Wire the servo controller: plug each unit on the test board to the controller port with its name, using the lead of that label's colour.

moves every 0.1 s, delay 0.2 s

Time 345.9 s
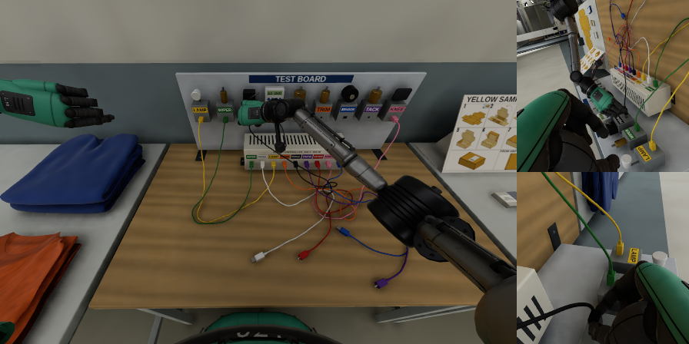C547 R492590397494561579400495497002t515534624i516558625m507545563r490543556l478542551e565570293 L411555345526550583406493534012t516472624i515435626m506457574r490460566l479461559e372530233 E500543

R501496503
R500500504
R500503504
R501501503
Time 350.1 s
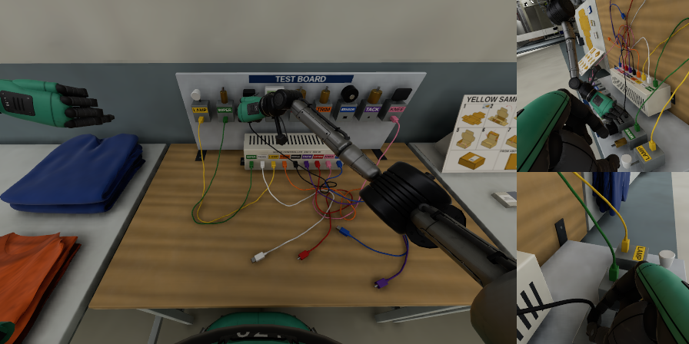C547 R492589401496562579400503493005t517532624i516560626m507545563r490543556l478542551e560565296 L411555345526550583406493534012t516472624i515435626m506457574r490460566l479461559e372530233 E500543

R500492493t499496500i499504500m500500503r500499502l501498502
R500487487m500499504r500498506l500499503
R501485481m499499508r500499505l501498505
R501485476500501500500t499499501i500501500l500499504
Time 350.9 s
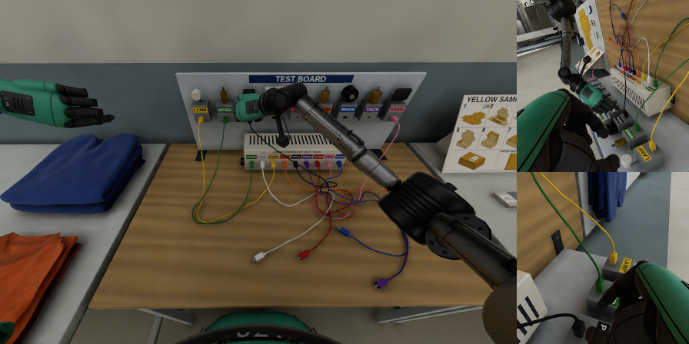C547 R492581387499561579400505495012t516527625i515566626m506543571r490541562l478540557e569568294 L411555345526550583406493534012t516472624i515435626m506457574r490460566l479461559e372530233 E500543

R499492456500503498500m500500502r500500502
R500494465500502499500
R500496480m500501501r500499501l500499501
hold
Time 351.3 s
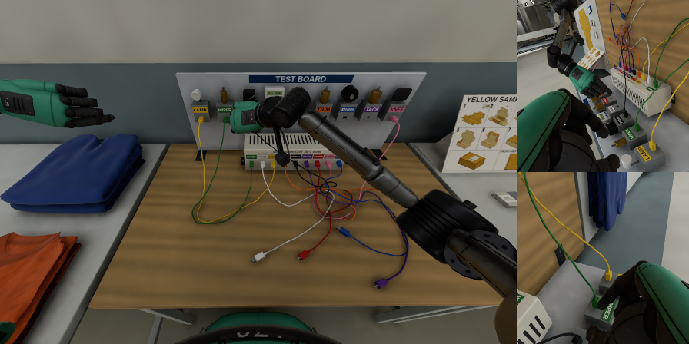C547 R492578370503560580400507499012t515528624i515566626m506543573r490541565l479540559e578573288 L411555345526550583406493534012t516472624i515435626m506457574r490460566l479461559e372530233 E500543

R499500500
hold
B500499500
B499492500
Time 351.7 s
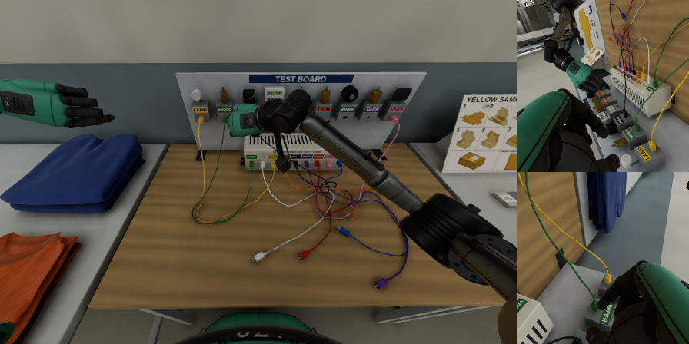C547 R492577365504560580400507499012t515528624i515566626m506544574r490540566l478539560e579574287 L411555345526550583406493534012t516472624i515435626m506457574r490460566l479461559e372530233 E500543

B499480500
B498466500
B497456499
B496450499
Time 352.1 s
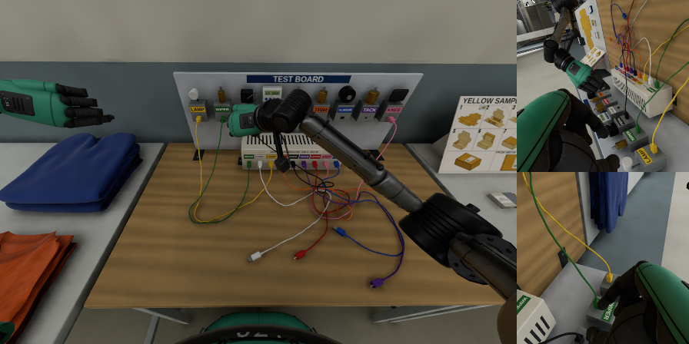C547 R492577365504560580400508499012t515528624i515566626m506544574r490540566l478539560e581574287 L411556345527549583406494534012t516472624i515435626m506457574r490460566l479461559e375530233 E500543

R504499499 B496450499
B497454500
B498463500
B498476500
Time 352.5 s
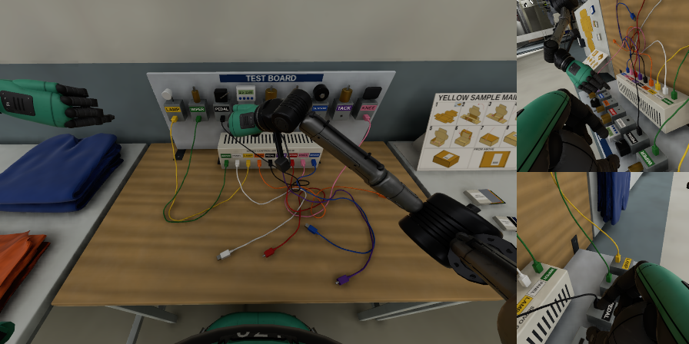C547 R491577365504560580400507499012t515528624i515566626m506544574r490540566l478539560e575574287 L410555345526550583406493534012t516472624i515435626m506457574r490460566l479461559e369530233 E500543

B499490500
hold
hold
hold
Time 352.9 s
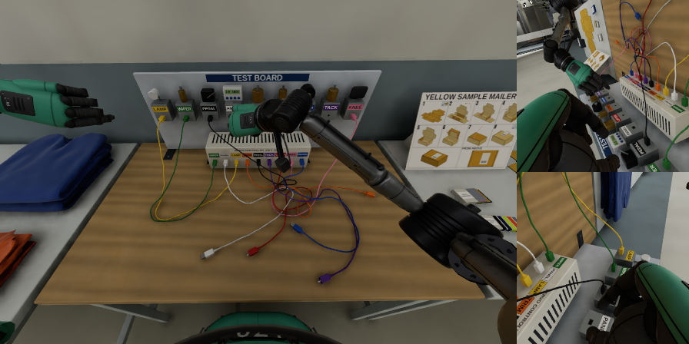C547 R491577365503560580400507499012t515528624i515566626m506544574r490540566l478539560e578574287 L410555345526550583406493534012t516472624i515435626m506457574r490460566l479461559e371530233 E500543

hold
hold
hold
hold
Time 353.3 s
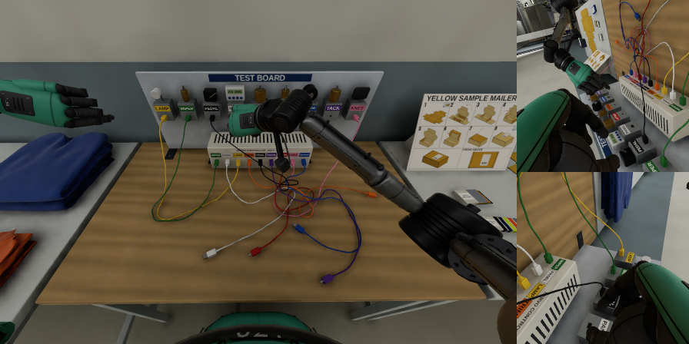C547 R492577365504560580400507499012t515528624i515566626m506544574r490540566l478539560e579574287 L410555345526550583406493534012t516472624i515435626m506457574r490460566l479461559e372530233 E500543

hold
hold
R511503498500505500500t500498500i500502500
R522508497500511500500
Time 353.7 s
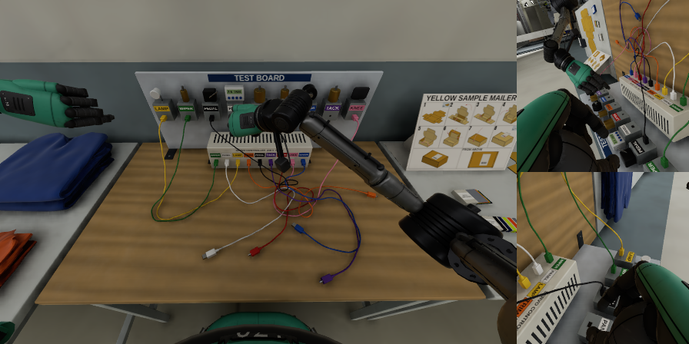C547 R492577365504560580400507499012t515528624i515566626m506544574r490540566l478539560e580574287 L411555345526550583406493534012t516472624i515435626m506457574r490460566l479461559e373530233 E500543

R530512496500516500500
R534513496500518500500
R536513496500519499500
R536514496500520499500
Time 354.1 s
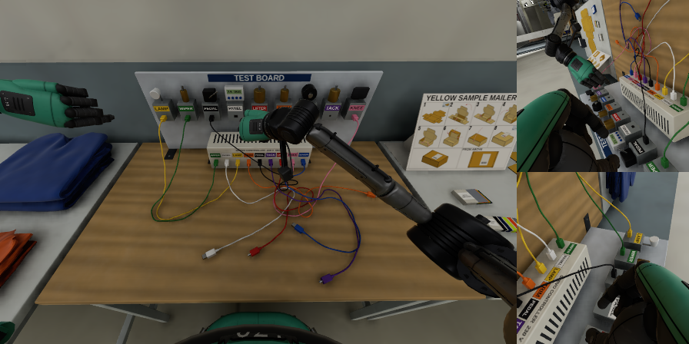C547 R502581364517560578402507517015t515526624i515568626m506544574r490540566l478539560e583577283 L410555345526550583406493534012t516472624i515435626m506457574r490460566l479461559e372530233 E500543

R536514496500520500500
R537514496500519500500
R537514496500519499500
R536514496500520499500
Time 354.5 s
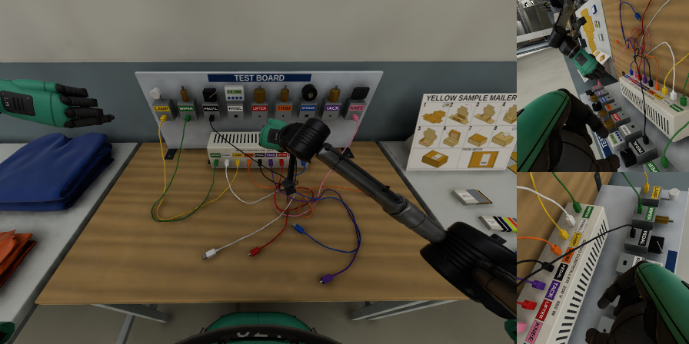C547 R516586362536561571409507541015t515526624i515568626m506544574r490540566l478539560e588581277 L411555345526550583406493534012t516472624i515435626m506457574r490460566l479461559e372530233 E500543

R536514496500520499500
R537514497500520499500
R537514497500519499500
R537514497500519499500
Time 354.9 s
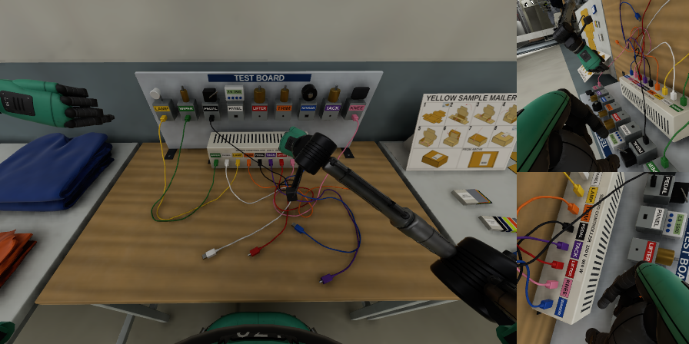C547 R535593360557560555427507568015t515526624i515568626m506544574r490540566l478539560e591584271 L411555345526550583406493534012t516472624i515435626m506457574r490460566l479461559e372530233 E500543

R537514497500520499500
R537514497500520499500
R537514497500519499500
R537513497500519500500
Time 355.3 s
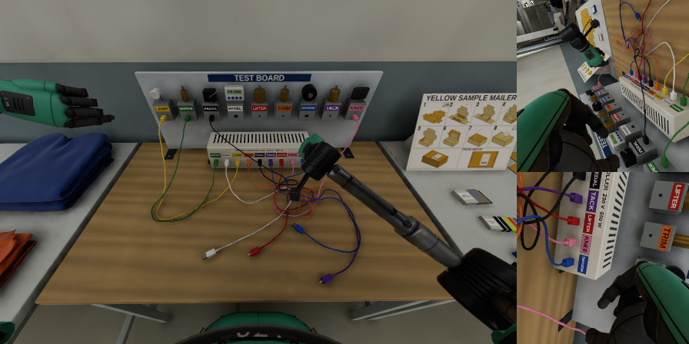C547 R550599358570560539447508584015t515526624i515568626m506544574r490540566l478539560e592586267 L411555345526550583406493534012t516472624i515435626m506457574r490460566l479461559e372530233 E500543

R538514497500519500500
R538514497500519499500
R538514497500519499500
R538514497500519499500
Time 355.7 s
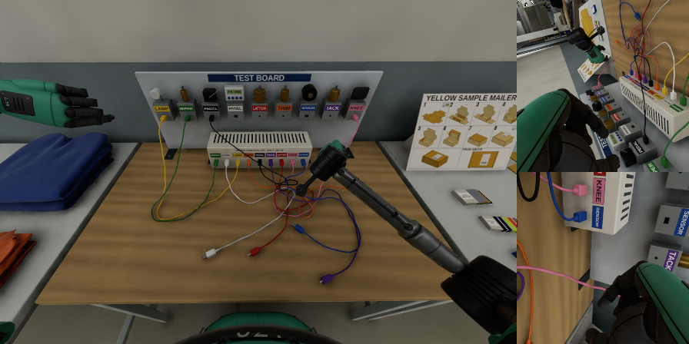C547 R569606356579560515476508597015t515526624i515568626m506544574r490540566l478539560e593587265 L411555345526550583406493534012t516472624i515435626m506457574r490460566l479461559e372530233 E500543

R537514498500519499500
R537513498501519499500
R537513498501519499500e499498504
R534515497500518500500e499498505
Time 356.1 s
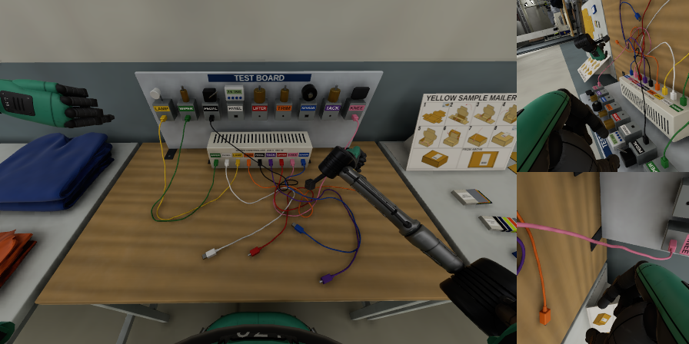C547 R586612354580559492505508600015t515526624i515568626m506544574r490540566l478539560e593588264 L411555345526550583406493534012t516472624i515435626m506457574r490460566l479461559e372530233 E500543

R525519498500513500500
R515524499500507500500
R507526499
R502525499
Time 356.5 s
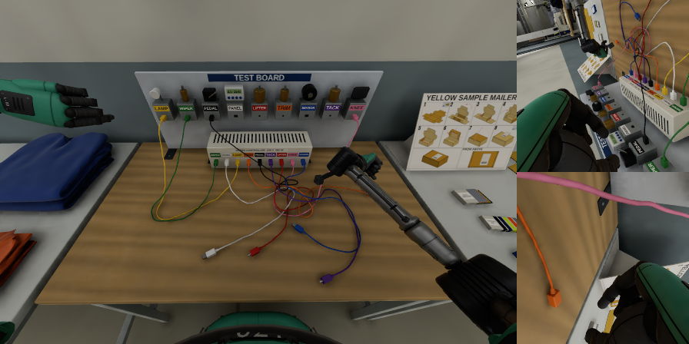C547 R598620352576559474528507596015t515526624i515568626m506544574r490540566l478539560e592588265 L411555345526550583406493534012t516472624i515435626m506457574r490460566l479461559e372530233 E500543

R500516500
hold
hold
hold
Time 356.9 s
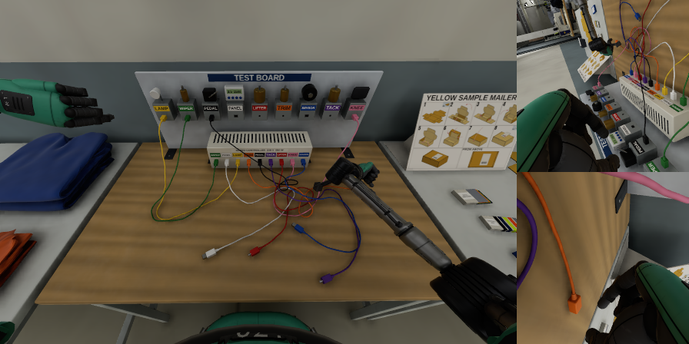C547 R600628352576559473528507596015t515526624i515568626m506544574r490540566l478539560e590589265 L411555345526550583406493534012t516472624i515435626m506457574r490460566l479461559e372530233 E500543

R501505504501503501500
R503511507501505502500
R503514507501504502500
R504514504501502502500
R504515501
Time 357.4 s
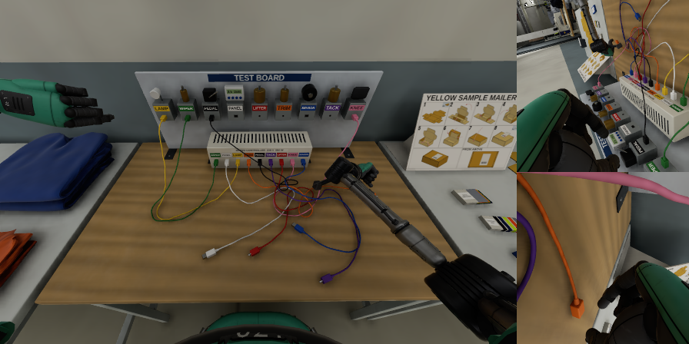C547 R600631354574561471532507595015t515526624i515568626m506544574r490540566l478539560e588589267 L411555345526550583406493534012t516472624i515435626m506457574r490460566l479461559e372530233 E500543

R504514498
R502509498
hold
hold
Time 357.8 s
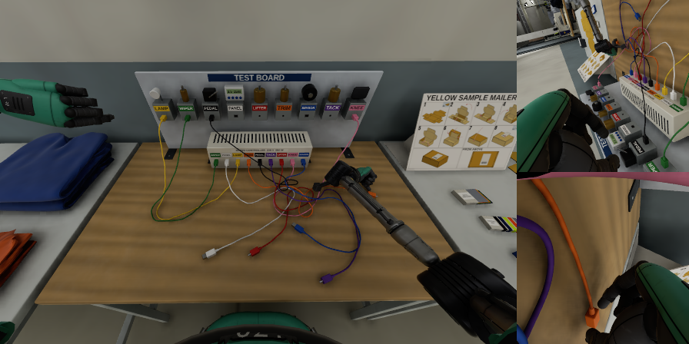C547 R602637355572562470534507594015t515526624i515568626m506544574r490540566l478539560e586590267 L411555345526550583406493534012t516472624i515435626m506457574r490460566l479461559e372530233 E500543

hold
R501499500t500505500i500494500
hold
R501500501i500494500
Rt500504500
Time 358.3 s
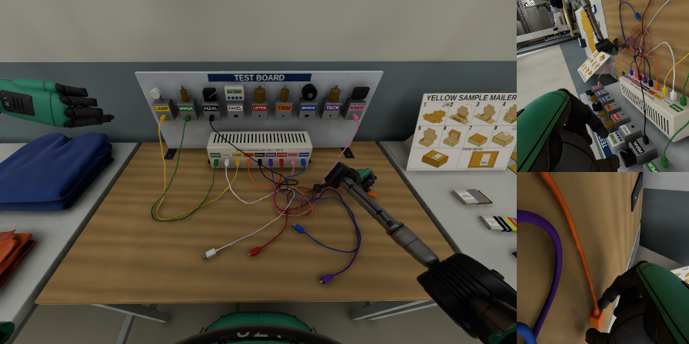C547 R602638354572562470533507594014t515527624i515567626m506544574r490540566l478539560e586590267 L411555345526550583406493534012t516472624i515435626m506457574r490460566l479461559e372530233 E500543

Rt500503499i501495498
Rt501513496i503485495m500500498r500500498l501501498
Rt502522492i504477491m500500497r500500497
Rt503527489i505474488m500500497r500500497l501500497
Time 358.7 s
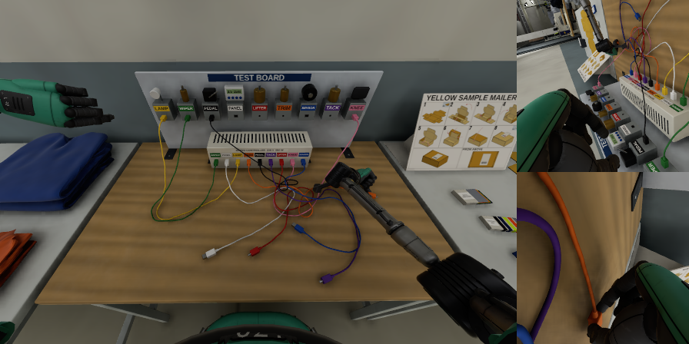C547 R602638355572562470533507594006t515532624i516561625m506544574r490540566l478539560e586590267 L411555345526550583406493534012t516472624i515435626m506457574r490460566l479461559e372530233 E500543

Rm500500497r500500497l501500497
R500499499t503524491i504478490m500500497r500500497
R500493499t503520493i504481492m500500497r500500497l500500498
R500487500t502517494i503484494m500500497r500500497l500500498
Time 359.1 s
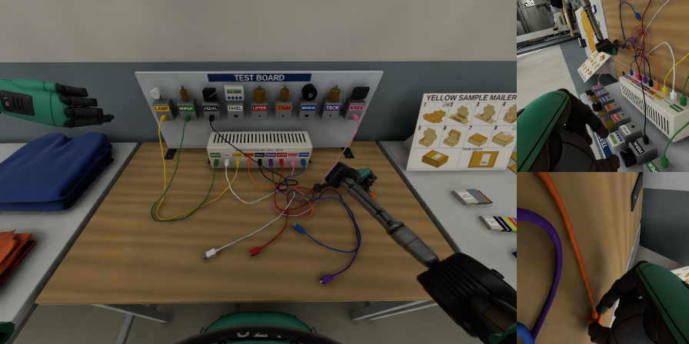C547 R602638355572562470533507594003t515533624i516558625m506544571r490540562l479539556e586590267 L411555345526550583406493534012t516472624i515435626m506457574r490460566l479461559e372530233 E500543

R500483500t502513496i499487495m500500497l500500498
R500481500500501500500t503510497i497490496m500500497r500501497l500501498
R500481500t504507498i500492497m500500497l500501498
R500483500t503506498i501494498m500500497
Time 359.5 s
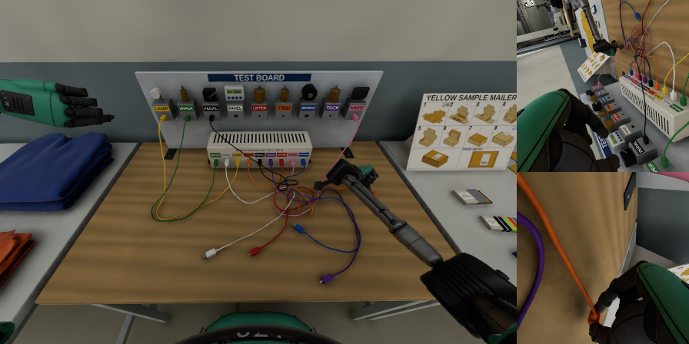C547 R602633355572562470533507594003t514533624i517558625m506544567r490540559l479539554e587590267 L411555345526550583406493534012t516472624i515435626m506457574r490460566l479461559e372530233 E500543

R500490500m500501498r499502499l500501499
R500496500t501511497i502490497
Rt501516495i502486495
Rt501518494i502483494l500501500
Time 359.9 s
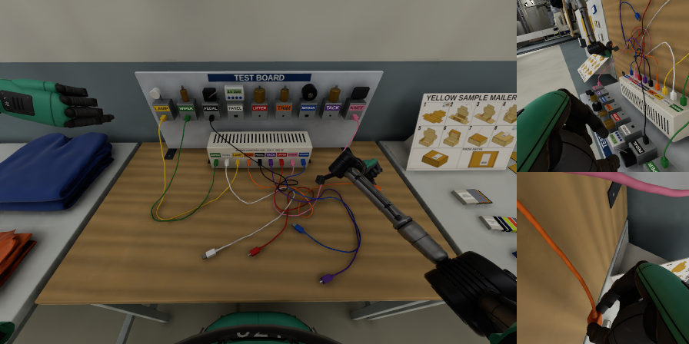C547 R602627355572562469534507594005t517532624i516559625m506545563r490541557l479541552e589589267 L411555345526550583406493534012t516472624i515435626m506457574r490460566l479461559e372530233 E500543

R499499499500499500500t501520493i503480492
R494492497500495500500t503531486i506470484
R487485493500489501500t504533485i507468483
R481478490500485501500t504533484i507467482e520496484
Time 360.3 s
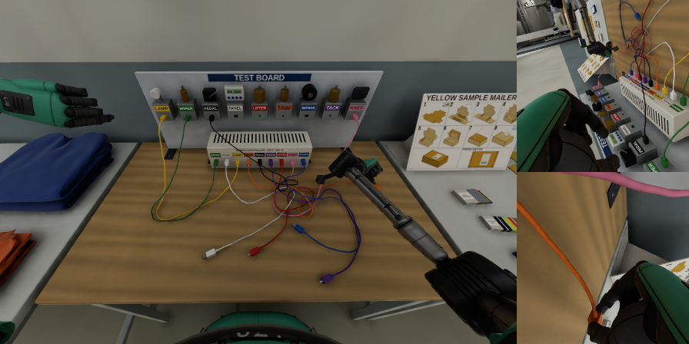C547 R602626354572562470534507594004t516533624i516558625m506545563r490543556l478542551e589589267 L411555345526550583406493534012t516472624i515435626m506457574r490460566l479461559e372530233 E500543

R479474488500483500500
R478473488500481500500t504533484
R477473488500481500500
R477473489500481500500
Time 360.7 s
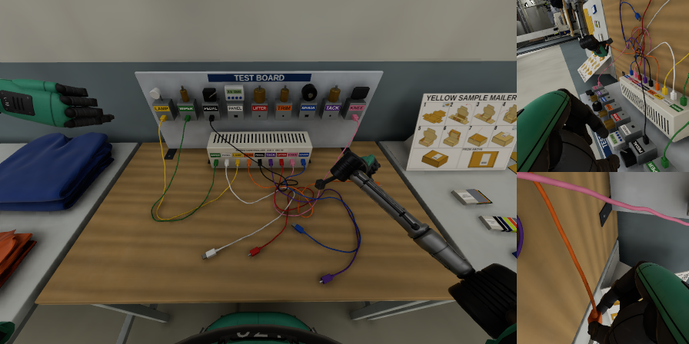C547 R595618351577562485514506599003t516534623i516558625m506545563r490543556l478542551e596587261 L411555345526550583406493534012t516472624i515435626m506457574r490460566l479461559e372530233 E500543

R476474491500481501500
R475475495500481501500
R474477499500481500500
R473479503500481500500
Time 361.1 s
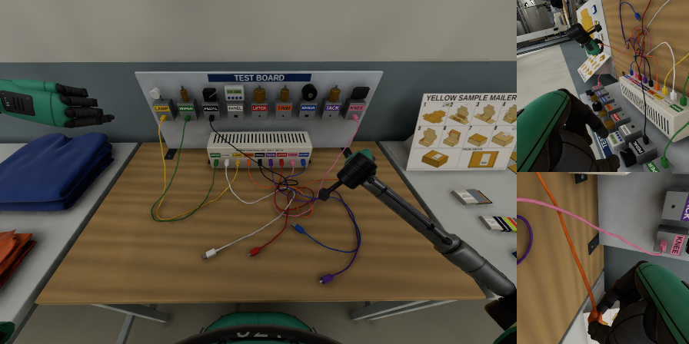C547 R584606348578563509484506599003t516534624i516558625m506545563r490543556l478542551e604584255 L411555345526550583406493534012t516472624i515435626m506457574r490460566l479461559e372530233 E500543

R472480505500482500500
R471480506500482501500
R471480506500481501500
R472480506501480500500
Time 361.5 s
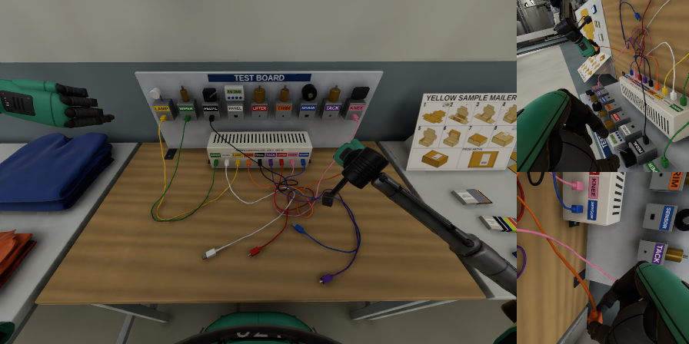C547 R572597349572562530457506590003t516534624i516558625m506545563r490543556l478542551e607581255 L411555345526550583406493534012t516472624i515435626m506457574r490460566l479461559e372530233 E500543

R472480507501481500500
R473482508500481501500
R473483511500481501500
R475486515500481501500
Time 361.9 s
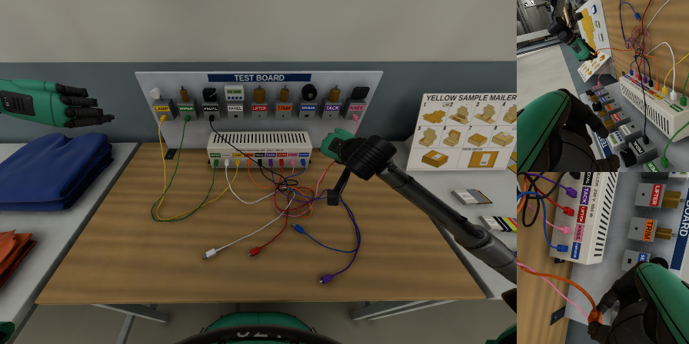C547 R559588352561562550434506575003t516534624i516558625m506545563r490543556l478542551e607579258 L411555345526550583406493534012t516472624i515435626m506457574r490460566l479461559e372530233 E500543

R476489518500480501500
R477492522501480500500
R477494525501481500500
R478495526500481501500
